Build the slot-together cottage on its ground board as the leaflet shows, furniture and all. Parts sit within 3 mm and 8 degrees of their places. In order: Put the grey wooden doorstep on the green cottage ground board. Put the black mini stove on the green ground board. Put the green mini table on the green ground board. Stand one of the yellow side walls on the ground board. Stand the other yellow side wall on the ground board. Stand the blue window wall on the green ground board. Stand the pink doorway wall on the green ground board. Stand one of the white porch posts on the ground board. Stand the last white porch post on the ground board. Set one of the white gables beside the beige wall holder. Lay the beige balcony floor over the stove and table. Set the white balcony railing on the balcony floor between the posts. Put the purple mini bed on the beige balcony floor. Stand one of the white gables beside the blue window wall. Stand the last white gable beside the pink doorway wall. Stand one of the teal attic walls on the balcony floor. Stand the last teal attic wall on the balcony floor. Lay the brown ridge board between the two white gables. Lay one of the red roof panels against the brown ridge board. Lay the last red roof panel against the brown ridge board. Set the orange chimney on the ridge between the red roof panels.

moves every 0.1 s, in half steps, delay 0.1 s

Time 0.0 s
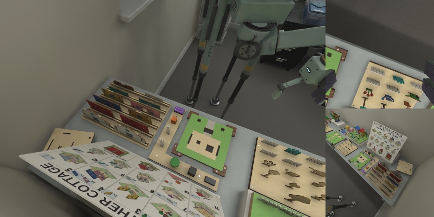C556 R605601332500600500600500494120e672574383

hold
R500494500
R500480500e500482500
R500464500e500464500
R500452500e500454500
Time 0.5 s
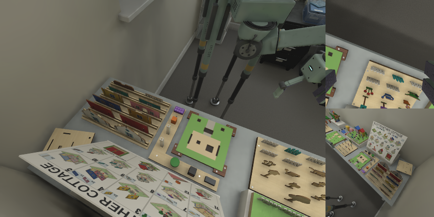C556 R605597332500600500600500494120e671571383

R500448500e499452499
R500452500e499454499
R500462500e501458501
R500480500e504472501
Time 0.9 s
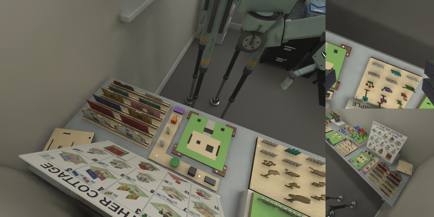C556 R605587332500600500600500494120e671561383

hold
R500500500
hold
hold
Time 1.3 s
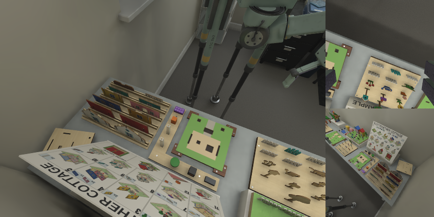C556 R605587332500600500600500494120e672559383

hold
B499498496
B496491486
B492483471
B488474457
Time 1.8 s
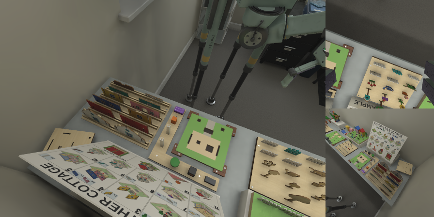C556 R600587333500600500600500491120e665560382

B485468447
B483464440
B482463437
B482463436
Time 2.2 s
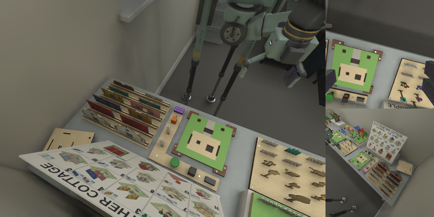C556 R565587343500600500597500476120e635559381

B483466441
B486470449
B489476460
B493484474
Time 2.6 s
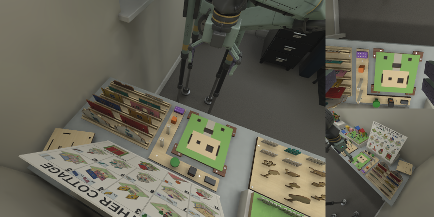C556 R530586358500600500592500461120e608559384

B496493487
hold
hold
hold
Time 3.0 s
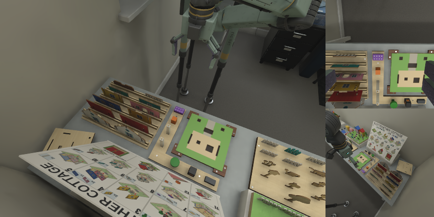C556 R524586362500600500591500457120e604559385

hold
hold
hold
R501506492500490500460
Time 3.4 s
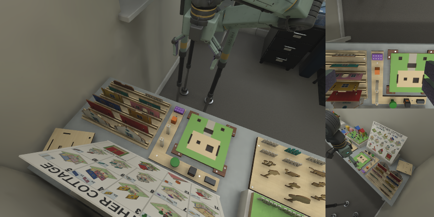C556 R524586362500600500591500458120e604559385

R503512482500480500460
R508520469500470500460
R510526459500464500460
R513534447500460500460
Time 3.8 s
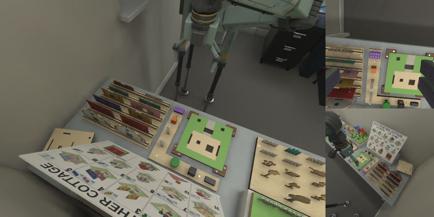C556 R525590358500600500596500473103e605559385

R514538437500458500460
R518544428500458500460
R516548422498460499460
R516550418498462499462e492508488
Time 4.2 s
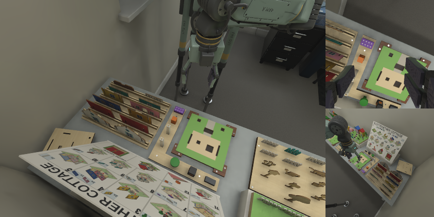C556 R528598344500600501600500502067e605562384

R513550413497460501500
R513548413497460501500
R514552411498460499500
R512554410498462499500
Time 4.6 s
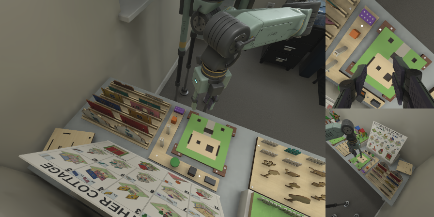C556 R531608326500600501595500530033e601565379

R514556406498460499500
R514556406497460501500
R514556406497460501500
R515554409498460499500
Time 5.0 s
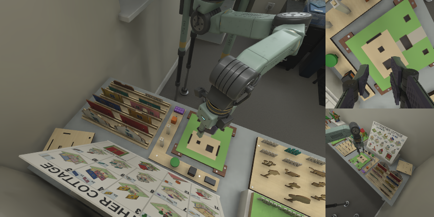C556 R534620307500600501583500556034e594571372

R515552407498460499500
R513546413498460499500
R512542416498460499500
R509542428498462499500
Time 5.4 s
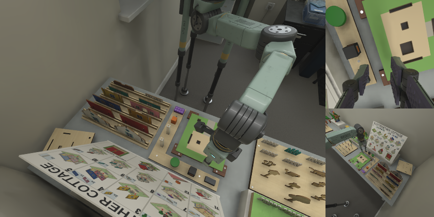C556 R538631289500600501563499578034e582577364

R508542441496464499500
R503538465496474500500
R500532485497486501500
R500518496
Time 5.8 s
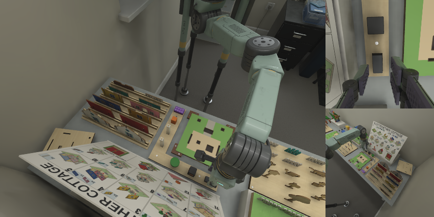C556 R539639278500600501544500590034e576582361

hold
R499500502
hold
hold
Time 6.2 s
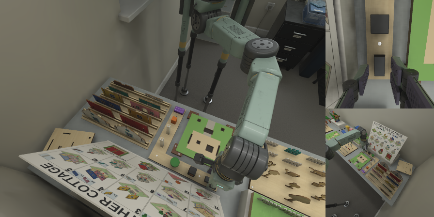C556 R539640278500600500543500590034e576583361

R501510498
R501520498
R501524498
R498520499
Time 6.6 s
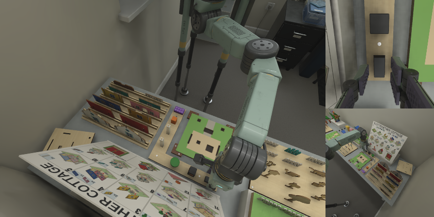C556 R539643278500600500543500590034e576584361

R500510500
hold
hold
hold
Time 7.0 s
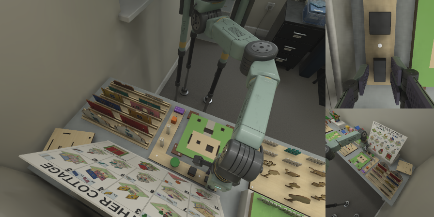C556 R539645278500600500543500590034e576585361

R500500500500500500466
hold
hold
hold
hold
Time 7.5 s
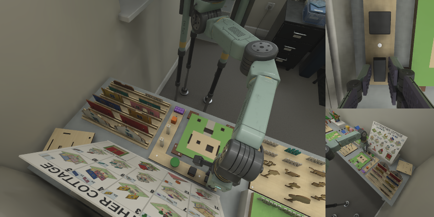C556 R539645278500600500543500590018e576585361

hold
hold
hold
R500496500
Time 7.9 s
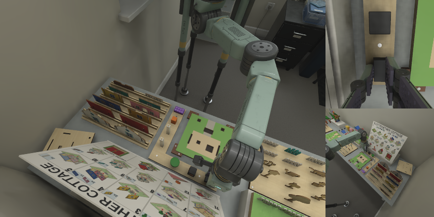C556 R539645278500600500543500590017e576585361

R499482502
R500468506
R504464534
R508470568
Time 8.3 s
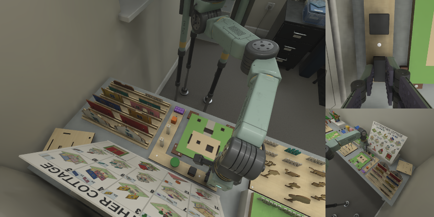C556 R539641279500600500543500590017e579582362

R512486593
R514498605
R516504610
R515500607
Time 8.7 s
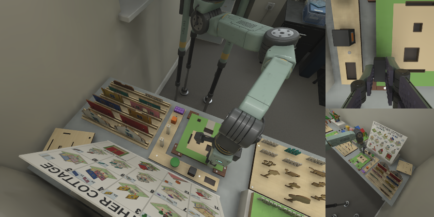C556 R542638298500600499543501590017e598577373

R516500610
R513500607
R511502586
R506506565
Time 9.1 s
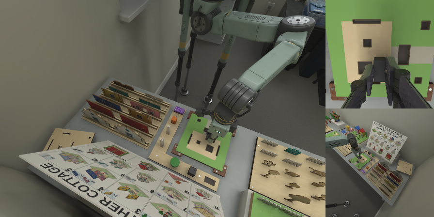C556 R545638320500600499543501590017e611574384

R503514536
R501518513
hold
R498504499
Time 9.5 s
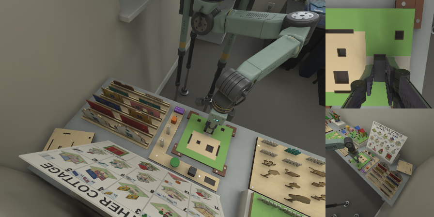C556 R546641327500600500543500590017e613575386

hold
hold
R503504499
R503508499
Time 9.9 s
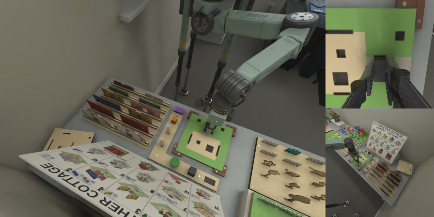C556 R545641326500600500544500590017e613575386

R502508501
R500508500
R500506500
R500506500
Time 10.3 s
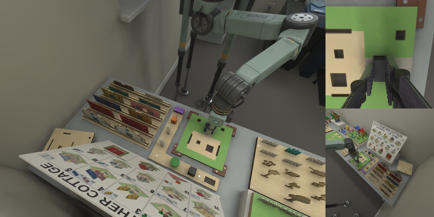C556 R546643326500600500543500590017e614576386

R500508500
R500510500
R500510500
R500508500
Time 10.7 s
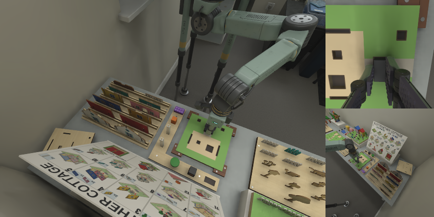C556 R546645326500600500543500590017e614577386

hold
hold
R500502500500500500511
hold
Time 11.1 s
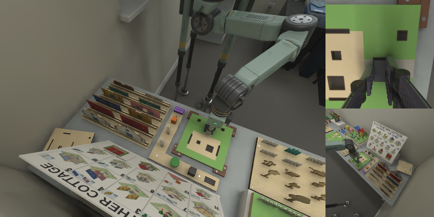C556 R546645326500600500543500590019e614577386

hold
hold
R500492500
R498478499
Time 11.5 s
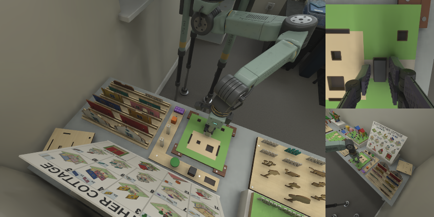C556 R546645326500600500544500590028e614577386

R491464486
R475458460
R462462433
R454474415
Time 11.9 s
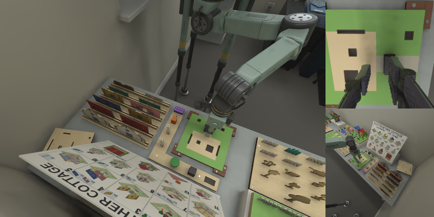C556 R541637319500600500543500590028e608574381

R452482405
R450484405
R450484405498498499500
R450486405
